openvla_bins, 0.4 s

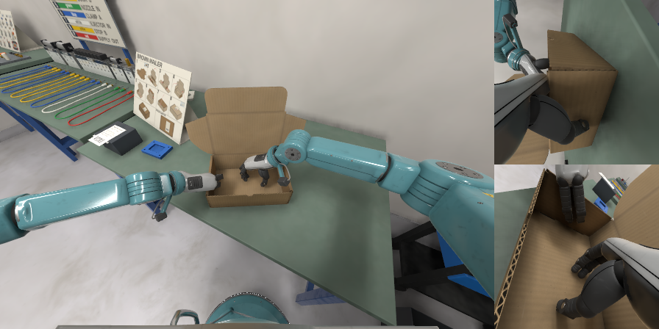R 26 58 593, 0 66 75, -90 -33 28, 50, tips 15 15 125, 21 79 126, 4 80 125. L -123 56 572, 5 -2 100, -99 10 5, 3, tips 16 -39 122, 24 -56 124, 4 -58 125. Base. Head 0 49. Camera 1302, 0 -66 -75

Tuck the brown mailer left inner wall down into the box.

128 128 128 128 128 128 133 128 128 128 128 128 128 128 128 128 128 129 126 128 128 128 0 128 128 128 128 128 128 128 128 128 128 128 128 128 128
